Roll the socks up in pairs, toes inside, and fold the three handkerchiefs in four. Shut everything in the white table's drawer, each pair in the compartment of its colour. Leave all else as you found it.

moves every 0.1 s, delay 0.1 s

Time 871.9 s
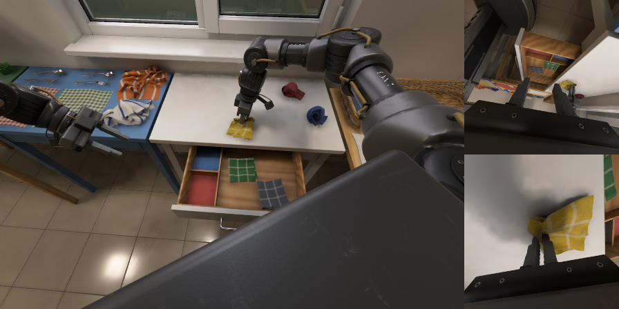C557 R508649390487599503474500403009e567561360 L419613331570571496506500600046e365538271 E474557

R501504500500500500497
hold
R501503500500500500497
hold
hold
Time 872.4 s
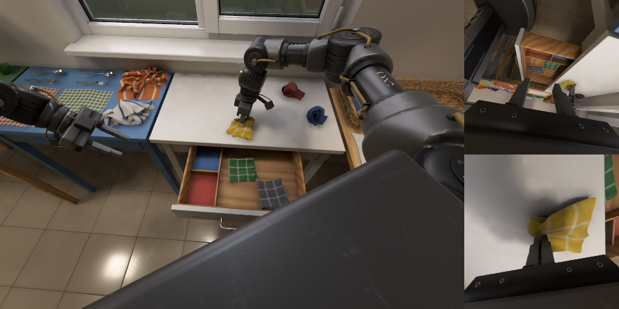C557 R508649391487599504474500403003e567561360 L419613331570571496506500600046e364538271 E474557

hold
R500503499
R500501499500500500504
R500495498
R500488497
R500481495500500499500
R500477494
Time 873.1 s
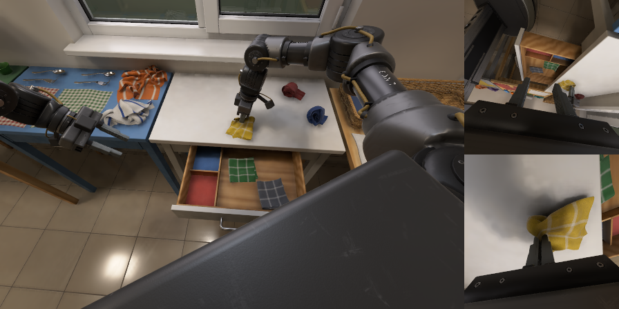C557 R508647390487599504474500403003e568560360 L419613331570571496506500600046e364538270 E474557

R499475494499499499500
R499476495499498499500e499480502
R499477495499497498500e496475502
R499476495500497498500e497473501
R499475494500497498500e496473500
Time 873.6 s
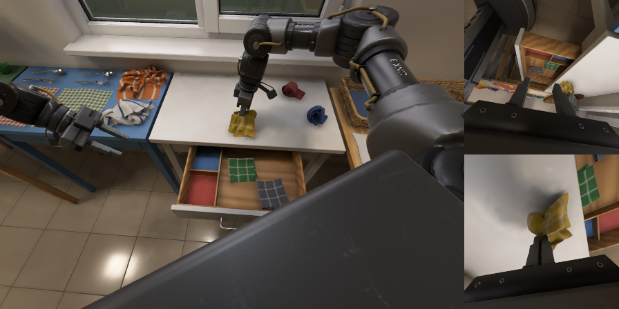C557 R508634387489599503476500403003e569550361 L419612331570571496506500600046e364538271 E474557

R500478492499496498500e498473499
R500482491499493498500e497476499
R500487490499491498500e499478498
R500490489500489499500e498481498
R500494486500488499500
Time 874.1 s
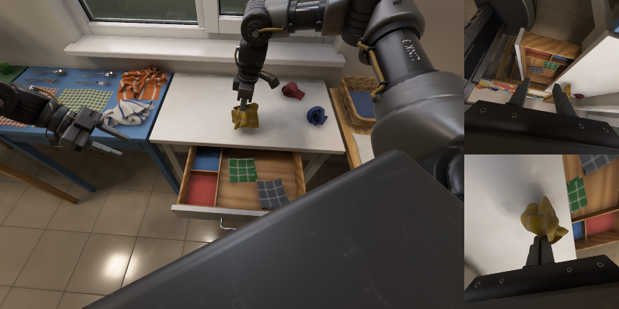C557 R508624383492600501487500401003e567537360 L419613331570571496506500600046e364538271 E474557

R500494484500487499500
R501496483499487499500
R501497482499487499500
R501498483500489499500
R501499486500491499500
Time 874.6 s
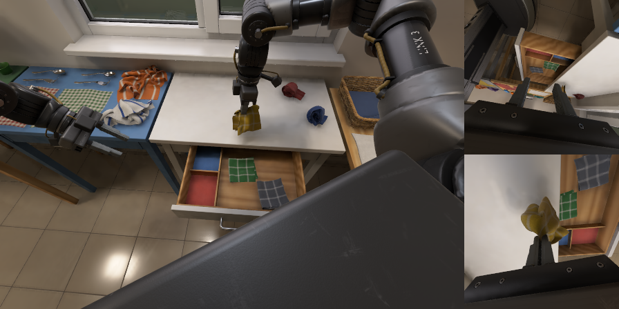C557 R508621374494600499510500401003e568533360 L419613331570571496506500600046e364538271 E474557

R500499491500494499500
R500499496
R500500499
hold
hold
